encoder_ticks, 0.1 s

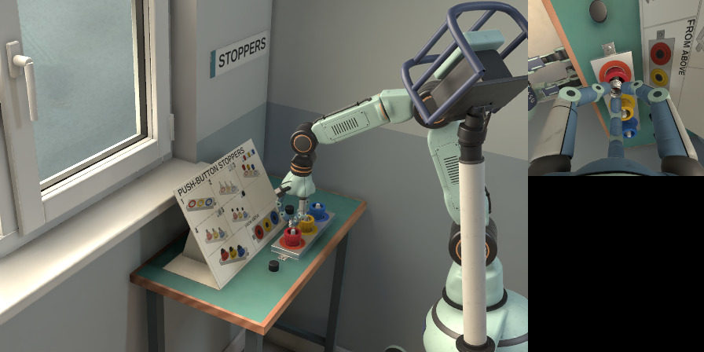R joints -11 7 103 -3 55 52, 449 85 112, 6 1 -100, 77 -64 4, 17, tips 0 -17 146, 14 8 146, -14 8 146. Torso joints 106. Base. Camera -207 1464 997, 43 -78 -44, -86 -50 5
1921,2125,3215,2016,2671,2642,17,0,-17,146,14,8,146,-14,8,146,106,0,0,2048

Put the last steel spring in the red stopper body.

1936,2155,3180,2016,2719,2627,3,0,-10,142,4,3,141,-4,3,141,106,0,0,2048
